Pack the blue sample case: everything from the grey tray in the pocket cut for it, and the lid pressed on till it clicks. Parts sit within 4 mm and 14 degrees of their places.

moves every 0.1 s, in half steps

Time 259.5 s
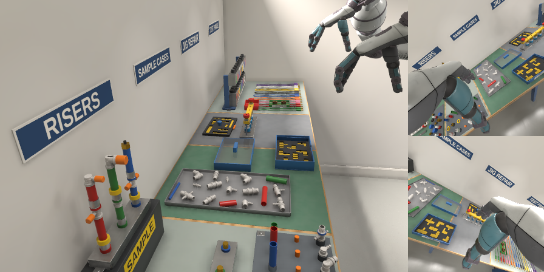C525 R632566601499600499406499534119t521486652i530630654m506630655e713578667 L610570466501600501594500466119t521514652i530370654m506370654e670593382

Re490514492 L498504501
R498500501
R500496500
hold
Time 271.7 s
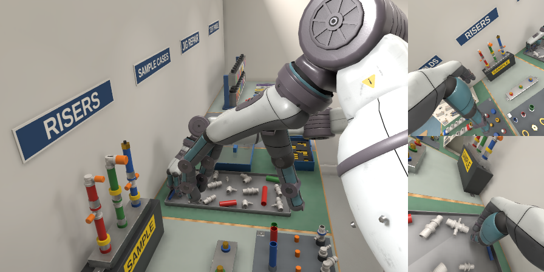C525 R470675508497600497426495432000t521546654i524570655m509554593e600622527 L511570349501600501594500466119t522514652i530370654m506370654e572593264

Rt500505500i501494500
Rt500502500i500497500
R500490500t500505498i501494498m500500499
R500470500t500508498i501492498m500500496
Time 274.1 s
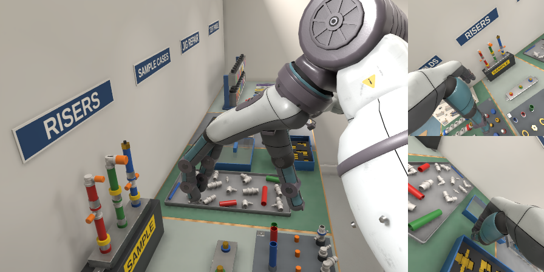C525 R565661555493598517402490517000t521547654i526564655m509554592e705598571 L511570349501600501594500466119t522514652i530370654m506370654e572593264

R585504543503522498500
R569504536503514498500
R546504523502508499500
R521502510
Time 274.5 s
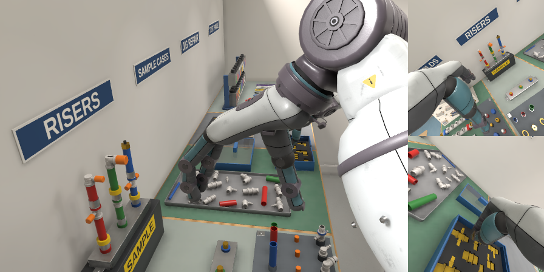C525 R580662563495598520405490528000t521547654i526564655m509554592e717585569 L511570349501600501594500466119t522514652i530370654m506370654e572593264

hold
Rt500503499i500503501
hold
Rt500503499i500502500
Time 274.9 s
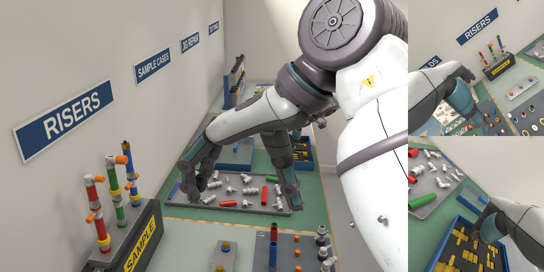C525 R580662563496598520405490529000t521548653i525566656m509554592e717584569 L510571349501600501594500466119t522514652i530370654m506370654e572593264

R499498498t500504499i500498499m500500498
R495488484t500500499i500502500m500500499
R488478463t501492500i499511501
R479480435496496498500t500487500i498518502m500500502
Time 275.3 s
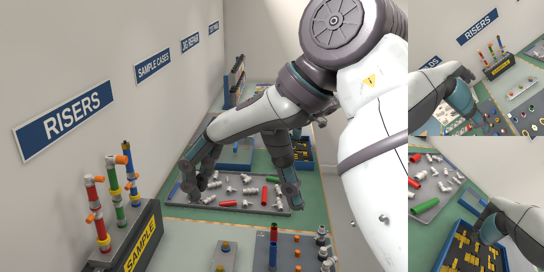C525 R579659558496598520405490529000t521544653i525570656m509554591e716586570 L511570349500600501594500466119t522514652i530370654m506370654e572593264

R470490412492494495500t500488500i497518501
R464500397490494495500i499508499e439556509
R463504391488494493500t501498500
R461502392490492495500i500499499
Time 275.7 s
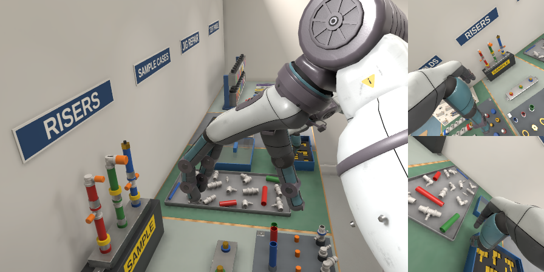C525 R572659539498599513403495525013t521535653i524581655m509554593e704597571 L511570349501600500594500466119t522514652i530370654m506370654e572593264

R462506389488492493500t500501500
R462504389488492493500t500501500
R463506391490492495500
R466510396490492495500e410558482
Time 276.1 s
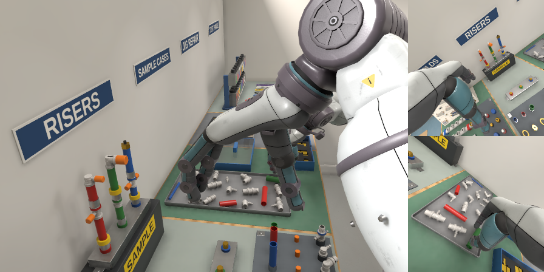C525 R563660512503600504402502519012t521535653i523581655m509554593e686612570 L510570349501600500594500466119t522514652i530370654m506370654e572593264

R468516402491494494500e413554480
R472522420492496495500e429546479
R480526439
R489516469497498499500
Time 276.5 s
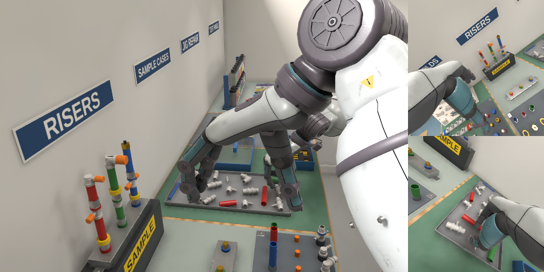C525 R558665496506600500401506516012t521536653i523581655m509554593e671622566 L510571349501600500594500466119t522514652i530370654m506370654e572593264

R498506489
Rt500501500
hold
R499502498
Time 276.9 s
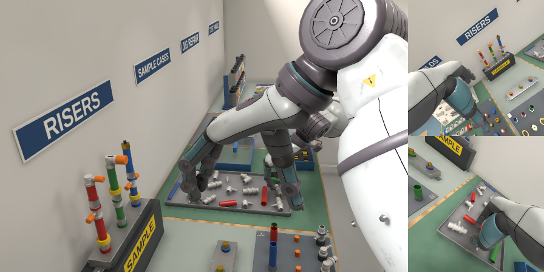C525 R558665496506600499401506516011t521536653i523581655m509554593e670623565 L511570349500600501594500466119t522514652i530370654m506370654e572593264

R493512485
R488526474
R488536474
R494538483500498500500
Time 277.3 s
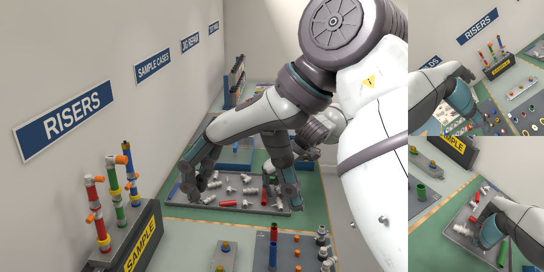C525 R556671491506600499401506516011t521536653i523581655m509554593e667627563 L510571349501600501594500466119t522514652i530370654m506370654e572593264

R499532491
R501524497
R500514500
hold
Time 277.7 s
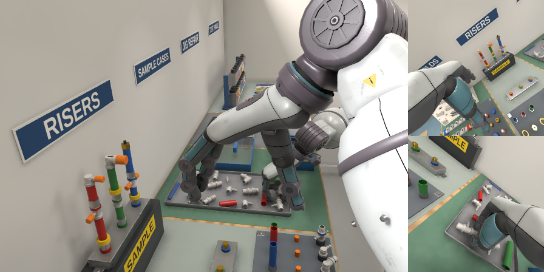C525 R556674491505600499401505515010t521536653i523580655m509554593e667630562 L511570349500600501594500466119t522514652i530370654m506370654e572593264

hold
Ri500499500
Rt500504500i500496500
R503506501
Rt500504500i501496500
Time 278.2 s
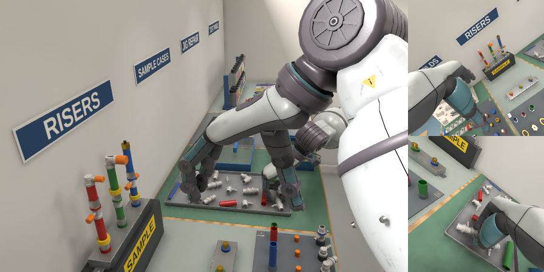C525 R556674491505600499401505515007t521539653i523579655m509554593e667630562 L511571349501600501594500466119t522514652i530370654m506370654e572593264

Rt500504500i501495500
Ri501495500
Rt500504500i501494500
Rt500501500i501496499
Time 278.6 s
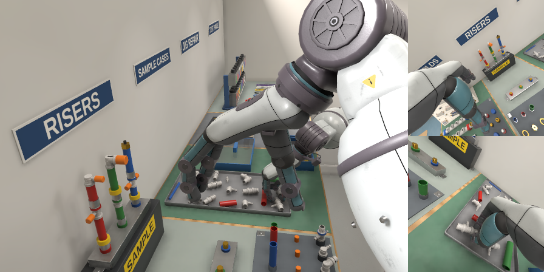C525 R556674491504600499401505515003t522542653i524577656m509554593e667630562 L511571349501600501594500466119t522514652i530370654m506370654e572593264

Rt500505498i501491497m500500497
Rt501510497i502487496m500499496
R503504501t501511496i502487496m500499496
R503488501t501512496m500500496
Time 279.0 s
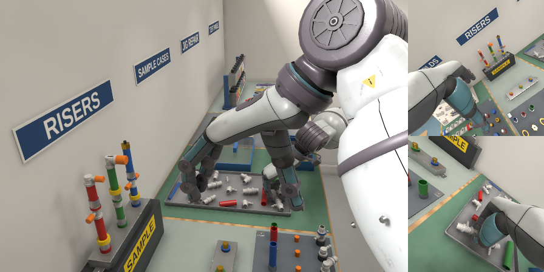C525 R556675491505600499401505515001t522543653i524574655m509553589e667630562 L511571349501600501594500466119t522514652i530370654m506370654e572593264

R501466502m500500496
R502438506503502498500m500500496e482472509
R508426512504502495500t501511497m500500496e482462512
R523436540506502494500
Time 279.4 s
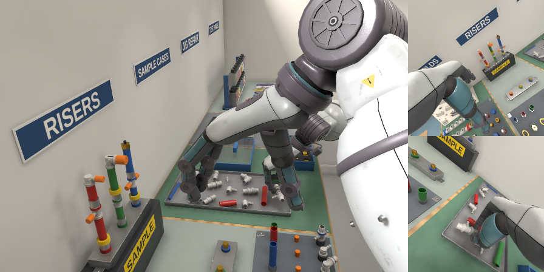C525 R557666492506600501401506516001t522543653i524574655m509554585e665625564 L511570349501600501594500466119t522514652i530370654m506370654e572593264

R543460574507502493500m500500496
R559482595509502492500
R562496600508502490500
R561504598506502491500m500501498
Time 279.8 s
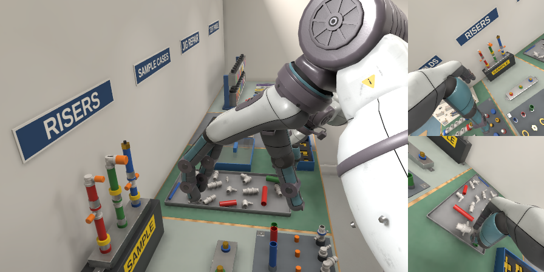C525 R568658510512599507402511518001t522543653i524574655m509554581e680613569 L511570349500600501594500466119t522514652i530370654m506370654e572593264

R559506598506502491500
R559506598509502492500
R559506598509502492500
R561506598509502492500
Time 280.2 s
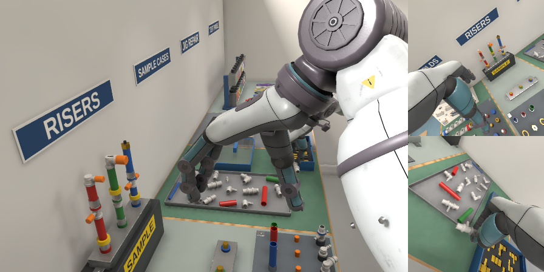C525 R581659531518598512403515520001t522543653i524574655m509555579e700600571 L510571349501600501594500466119t521514652i530370654m506370654e572593264

R561504598506502491500
R557504596506502491500
R552504588507502493500
R545504573
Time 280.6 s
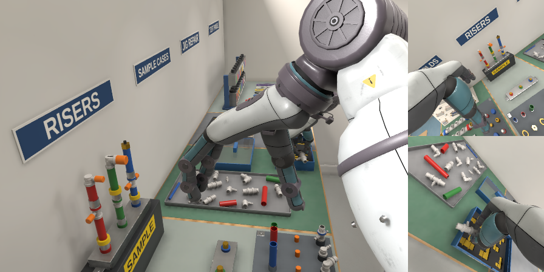C525 R594660551523596516404520522001t522543653i524574655m509555579e715586570 L511570349500600501594500466119t522514652i530370654m506370654e572593264

R534502557503500498500
R521502532
R508502512
hold
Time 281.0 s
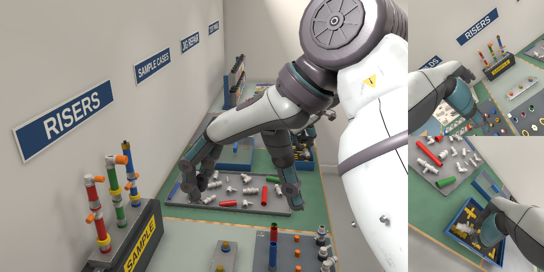C525 R599660559524595518405520522001t522543653i524574655m509555579e720580569 L511570349500600501594500466119t522514652i530370654m506370654e572593264

hold
R499514498508508497500
R500528500515514493500
R500534500515514493500
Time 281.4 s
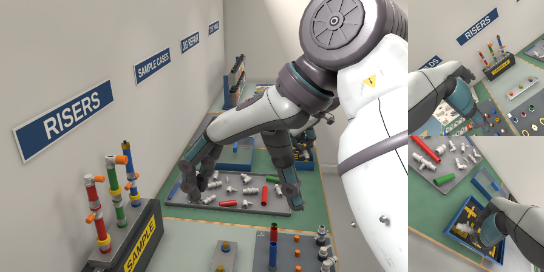C525 R599663559527594521406521528001t522543653i524574655m509555579e718583569 L511570348500600501594500466119t522514652i530370654m506370654e572593264

R501528502512510497500
R504522502
R504516502
hold
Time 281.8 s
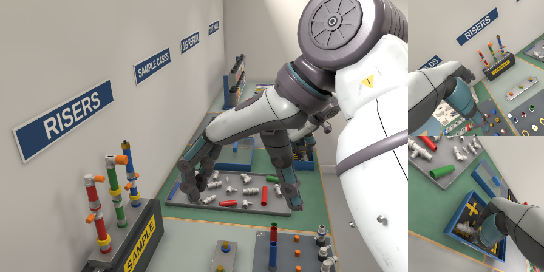C525 R599668560530592525408521533001t522543653i524574655m509555579e715587570 L510571349501600501594500466119t522514652i530370654m506370654e572593264

R500504500
R500502500
hold
Rt501509498i501491498m500501500
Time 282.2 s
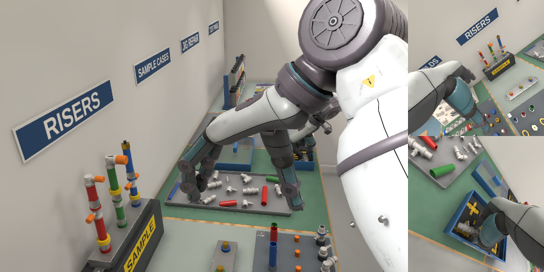C525 R600668560530592525408521533001t522543653i524574655m509555579e715587570 L510571349501600501594500466119t522514652i530370654m506370654e572593264

Rt500503499i500497499
Rt500499500i500501500m500499500
Rm500499500
Rt500499500i500501500
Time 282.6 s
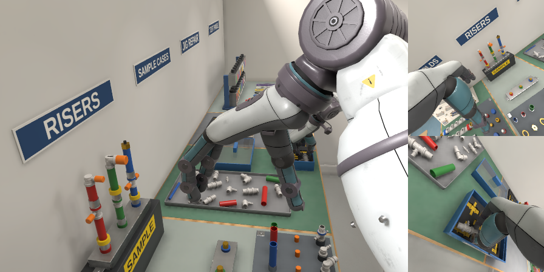C525 R600668560530592525408521533004t521541653i524576655m509555579e715587570 L511570349501600501594500466119t522514652i530370654m506370654e572593264

hold
Rt500497500i500503500
Rt500497500
Ri499503500m500500502
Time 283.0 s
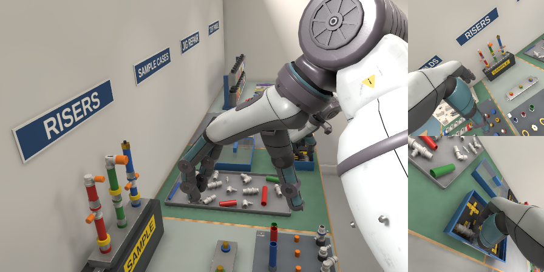C525 R600668560530592525408521533006t521539653i524578655m509555579e715587570 L511570349501600501594500466119t522514652i530370654m506370654e572593264

hold
Rm500499508
hold
R498496501m500500505
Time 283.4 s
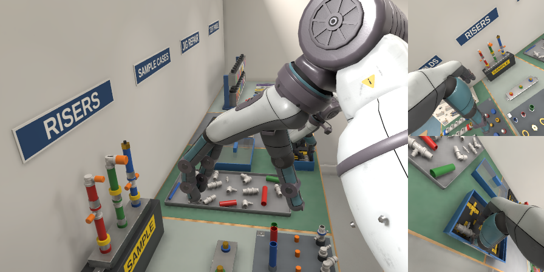C525 R600668560530592525408521533008t521538653i523580655m509553586e715587570 L510570349501600501594500466119t522514652i530370654m506370654e572593264

R498490508494500506500
R496484517488498515500m500501502
R500488526483498525500m500500503
R504496528477498534500t500499500m500500503e558432479
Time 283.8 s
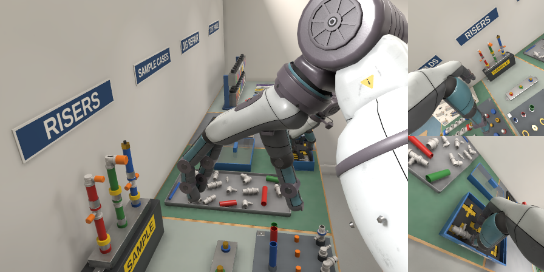C525 R598666563520596519406514531009t521538653i523580655m509554589e721580568 L510571349501600501594500466119t521514652i530370654m506370654e572593264

R507504529473496536500m500500503
R506508527475496535500m500500503
R505518516483498525500
R500520504491500515500
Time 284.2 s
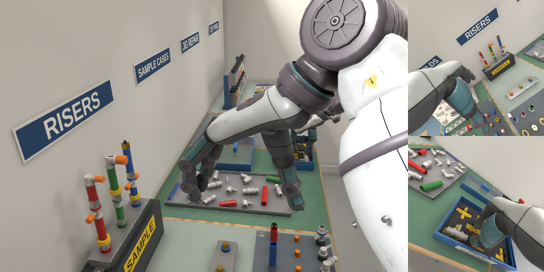C525 R598668567498600504404497528009t521537653i523580655m509554593e730570565 L511570349500600501594500466119t522514652i530370654m506370654e572593264

R498516494495500508500
R498506494
R499500491
R500500488
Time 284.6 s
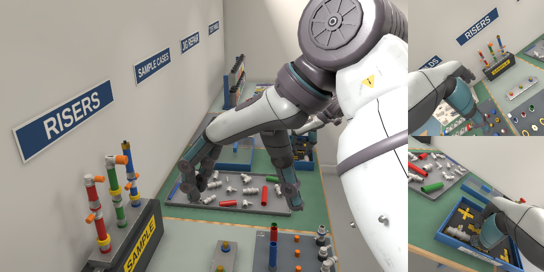C525 R598670566494600502404494528010t521537653i523580655m509554593e730570565 L510571349501600501594500466119t522514652i530370654m506370654e572593264

R498500489
R497500492
hold
hold
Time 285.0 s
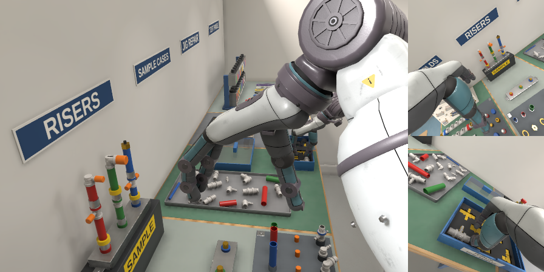C525 R598670564494600502404494528009t520537653i523580655m509554593e730570565 L510570349501600501594500466119t522514652i530370654m506370654e572593264

R501496502
R502490503t502500500
R502474503
R500458500
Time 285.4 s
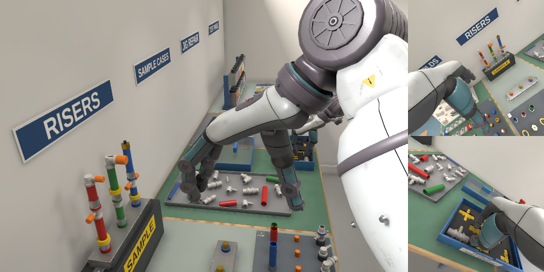C525 R598669565494600501404494528009t522537653i523580655m509554593e731569564 L511571349501600501594500466119t521514652i530370654m506370654e572593264

R486450483500498500500t499500500
R471456462499494503500t499500500
R449474435500490504500
R435492418500488504500
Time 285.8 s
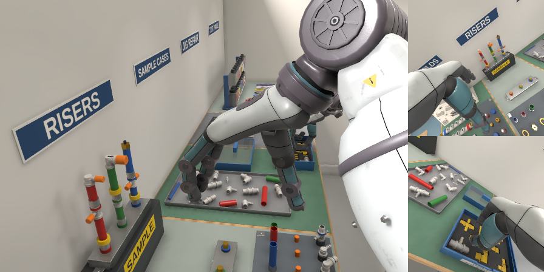C525 R592659557492600501403492524009t521537653i523580655m509554593e729570565 L511570348500600501594500466119t522514652i530370654m506370654e572593264

R428502406500488504500
R428504406502490506500
R429506405500488507500
R429508408500488507500
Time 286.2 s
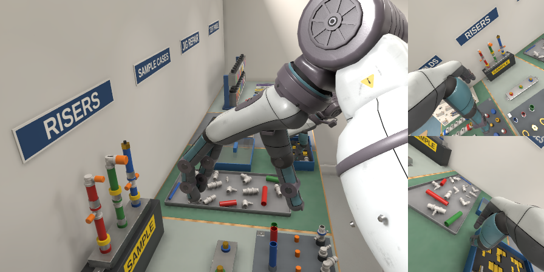C525 R576660537489599501402489516009t521537653i523580655m509554593e715586570 L510571349501600500594500466119t522514652i530370654m506370654e572593264

R434514412499490506500
R438520419500490504500e421570506
R450524434500492504500e436560501
R464524452e451546498
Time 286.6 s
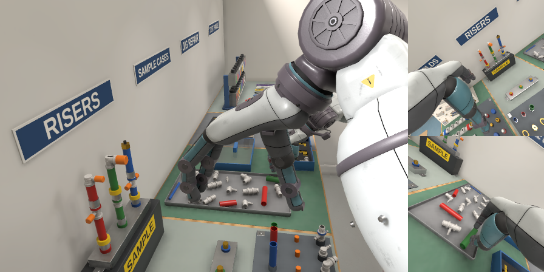C525 R563663521485599500401485509009t521537653i523580655m509554593e699602571 L510571349501600500594500466119t522514652i530370654m506370654e572593264

R484518475e477528498
hold
hold
hold
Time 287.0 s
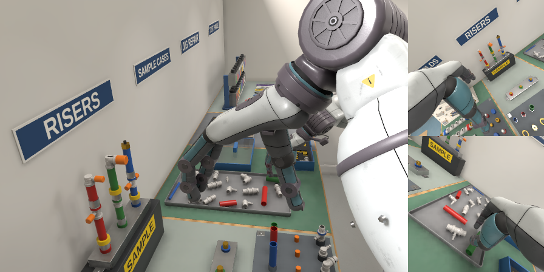C525 R561666517485599500401485509009t521537653i523580655m509554593e696606571 L510570349501600501594500466119t522514652i530370654m506370654e572593264

R497512485500498500500t500499500
R493524471500496500500
R493532471500496500500
R494532483
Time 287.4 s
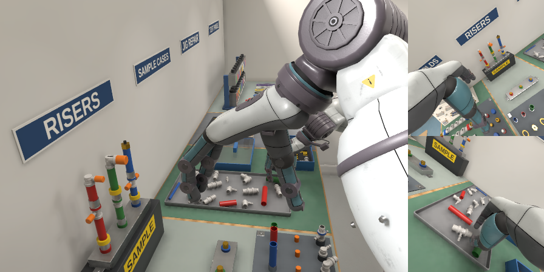C525 R560670513485599500401485507010t521536653i523580655m509554593e693610570 L510571349501600501594500466119t522514652i530370654m506370654e572593264

R496530491500498500500
R498522497
R499512498
R500506500
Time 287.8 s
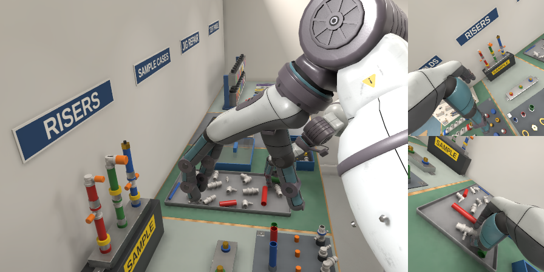C525 R559674512485599500401485506010t521536653i523580655m509554593e692612570 L511570349500600501594500466119t522514652i530370654m506370654e572593264

hold
R498506501t501500501
Ri501496500
Rt501504500i501493499
Rt500505500i501493500
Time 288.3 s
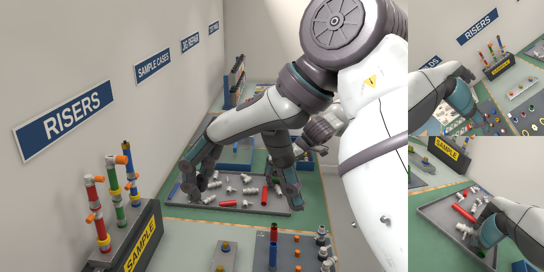C525 R559674512485599500401485506007t521537653i524576655m509554593e692612570 L511570349500600501594500466119t522514652i530370654m506370654e572593264

Rt500505500i500494500
Rt500505500i500497500
Rt501503499i501495498m500501499
Rt501507498i502491497m500500497
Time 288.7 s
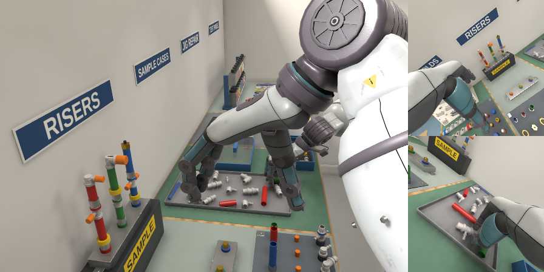C525 R559674512485599500401485506003t521540654i524573655m509554593e692612570 L511570348500600501594500466119t522514652i530370654m506370654e572593264

Rt501511496i502488495m500499496
R500502500m500500496
R500484500t501512497i501488497m500500496
R499462503i502489497m500500496
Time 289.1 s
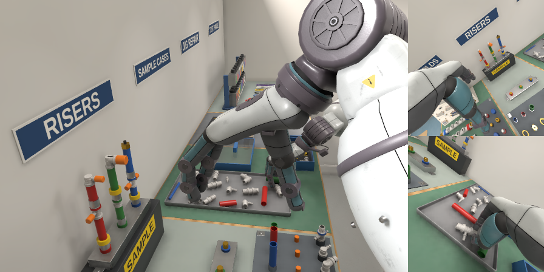C525 R559673512485599499401485506002t521541653i524571655m509554588e692612570 L510571349501600501594500466119t522514652i530370654m506370654e572593264

R501438509499504503500m500500496
R508428523500508504500
R520440556500510504500m500500496
R531468592500512504500
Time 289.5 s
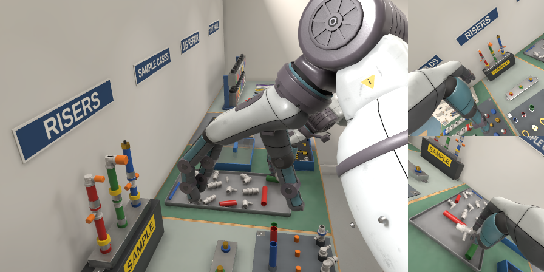C525 R561660518483599501402483510002t521541653i525571655m509554583e697604571 L510571348501600501594500466119t521514652i530370654m506370654e572593264

R536490610500514507500m500500497
R538502614500514507500m500501498
R538506614499514506500
R536506615500514504500t502512496m500502498
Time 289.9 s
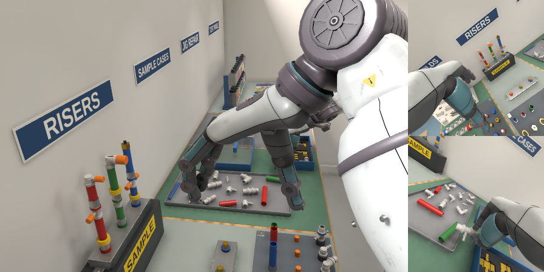C525 R568659538479598502404479519002t521541653i525571655m509555580e713589570 L511570349500600501594500466119t522514652i530370654m506370654e572593264

R535506613502514506500
R537506612502514506500
R538506614502514506500
R538506614502514506500e533464488
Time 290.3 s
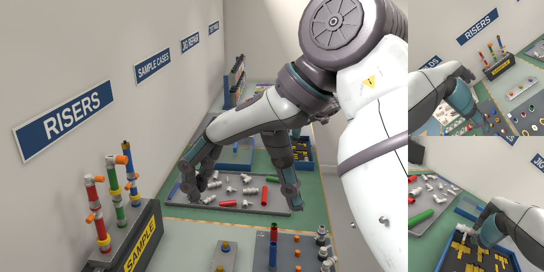C525 R576660566474597505408474529003t521541653i525571655m509556578e723578568 L511570349501600501594500466119t522514652i530370654m506370654e572593264

R537506612502514506500e528474489
R534504611502512506500
R533506607503512505500
R531506599503512505500
